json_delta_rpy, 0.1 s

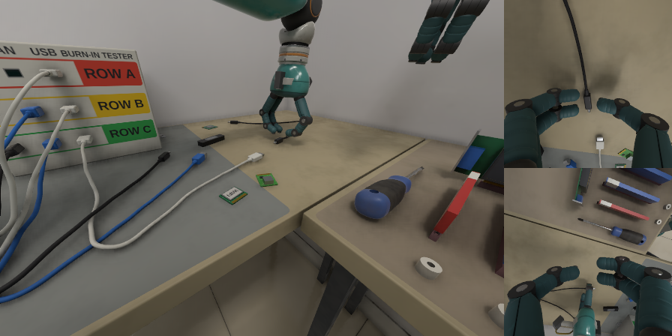R 459 -234 160, 3 6 -100, -81 58 1, 22, tips 0 -20 130, 12 19 131, -12 19 131. L 588 -74 18, -3 6 -100, -75 -66 -2, 22, tips 0 20 130, 12 -19 131, -12 -19 131. Base. Head 0 29. Camera 188 0 144, 88 0 -48, 0 -100 0

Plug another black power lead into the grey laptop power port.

{"left": {"position": {"x": -0.4, "y": -0.5, "z": -4.1}, "grip": 0.18}}
